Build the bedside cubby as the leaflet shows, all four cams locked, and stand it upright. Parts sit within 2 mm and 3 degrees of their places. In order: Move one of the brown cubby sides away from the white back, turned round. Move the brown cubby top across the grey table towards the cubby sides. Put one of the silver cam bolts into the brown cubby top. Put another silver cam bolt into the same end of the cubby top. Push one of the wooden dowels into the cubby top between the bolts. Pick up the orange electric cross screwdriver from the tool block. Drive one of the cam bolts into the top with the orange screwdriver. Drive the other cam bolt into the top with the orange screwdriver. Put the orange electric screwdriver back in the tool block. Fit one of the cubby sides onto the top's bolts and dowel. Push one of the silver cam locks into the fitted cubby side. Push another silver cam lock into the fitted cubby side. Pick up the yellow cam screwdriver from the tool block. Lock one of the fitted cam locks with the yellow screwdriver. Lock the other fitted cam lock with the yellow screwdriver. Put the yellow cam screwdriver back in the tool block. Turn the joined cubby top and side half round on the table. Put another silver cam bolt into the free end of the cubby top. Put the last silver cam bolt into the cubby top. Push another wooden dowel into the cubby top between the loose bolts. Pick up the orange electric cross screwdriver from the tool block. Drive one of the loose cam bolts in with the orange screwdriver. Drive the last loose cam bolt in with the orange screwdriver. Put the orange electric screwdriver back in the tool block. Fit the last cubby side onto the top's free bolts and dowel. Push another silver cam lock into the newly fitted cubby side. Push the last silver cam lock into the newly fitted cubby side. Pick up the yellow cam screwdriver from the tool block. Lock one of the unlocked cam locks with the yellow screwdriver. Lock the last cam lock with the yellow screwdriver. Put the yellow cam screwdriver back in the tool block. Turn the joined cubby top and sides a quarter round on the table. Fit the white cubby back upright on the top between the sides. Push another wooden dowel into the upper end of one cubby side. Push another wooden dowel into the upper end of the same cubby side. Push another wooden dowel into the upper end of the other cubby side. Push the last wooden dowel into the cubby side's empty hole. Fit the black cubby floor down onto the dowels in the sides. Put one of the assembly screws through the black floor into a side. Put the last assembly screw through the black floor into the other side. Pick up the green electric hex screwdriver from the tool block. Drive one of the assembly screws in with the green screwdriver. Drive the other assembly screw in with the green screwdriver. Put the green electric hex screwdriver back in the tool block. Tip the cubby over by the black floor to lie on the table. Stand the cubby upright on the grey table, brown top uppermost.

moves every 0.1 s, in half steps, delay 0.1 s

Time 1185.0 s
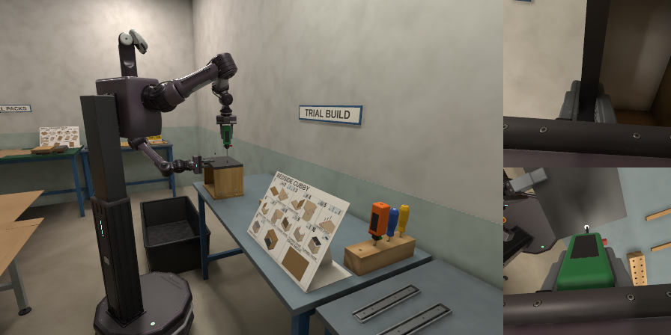C513 R464543620500600503599500515042e468455546 L442586646592500540500600500016e320552651

R497498501
hold
hold
hold
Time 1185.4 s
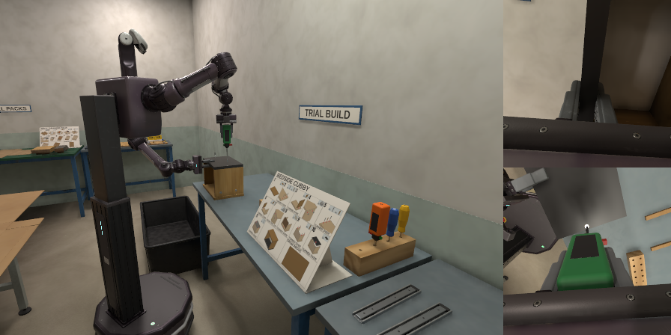C513 R464543620500600502599500515042e468455546 L441586646592500540500600500016e320552651

R488492518
R478488541
R468484564498500499500e481478574
R461480581e473476588
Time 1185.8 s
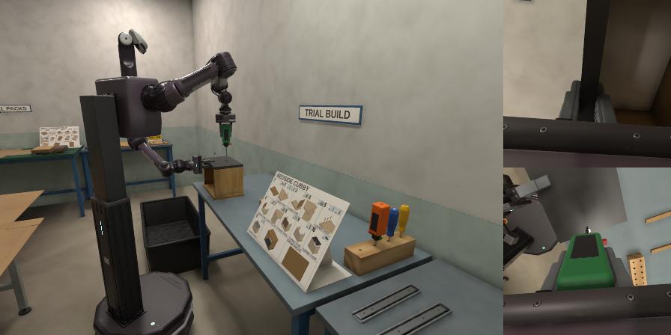C513 R462542624500600502599500516042e468454551 L441586646592500540500600500016e320552651

R457478588e469482592
R457478588500500500500e464488589
R458478587
R458476587
